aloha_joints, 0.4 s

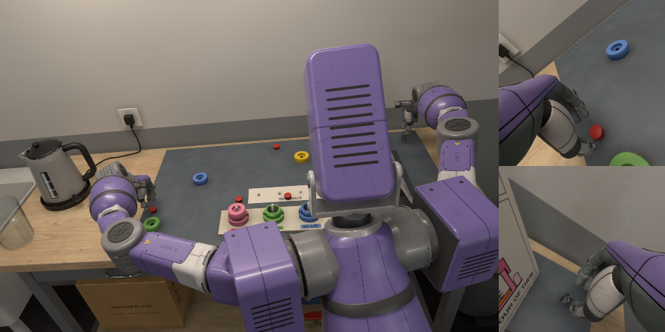R joints 120 44 -101 31 94 -50 10, 691 -501 68, 0 0 -100, 94 -34 0, 24, tips 15 27 124, 24 66 126, 6 66 125, -10 40 66. L joints 110 59 -80 53 102 -57 -29, 633 455 57, 0 0 -100, -95 31 0, 32, tips 15 -23 124, 24 -70 125, 7 -70 125, -10 -40 66. Torso joints 411. Base. Camera -369 233 855, 80 -10 -59, -22 -97 -12
[1.919, 1.026, -1.395, 0.933, 1.773, -0.991, -0.499, 0.33, 0.015, -0.023, 0.124, 0.024, -0.070, 0.125, 0.007, -0.070, 0.125, -0.010, -0.040, 0.066, 2.094, 0.766, -1.771, 0.550, 1.637, -0.865, 0.167, 0.25, 0.015, 0.027, 0.124, 0.024, 0.066, 0.126, 0.006, 0.066, 0.125, -0.010, 0.040, 0.066, 0.411, 0.000, 0.000, 0.000]

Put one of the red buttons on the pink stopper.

[1.913, 1.037, -1.399, 0.964, 1.762, -0.978, -0.477, 0.34, 0.015, -0.022, 0.124, 0.024, -0.070, 0.125, 0.007, -0.070, 0.125, -0.010, -0.040, 0.066, 2.095, 0.768, -1.773, 0.555, 1.635, -0.864, 0.171, 0.26, 0.015, 0.027, 0.124, 0.024, 0.067, 0.126, 0.006, 0.067, 0.125, -0.010, 0.040, 0.065, 0.411, 0.000, 0.000, 0.000]
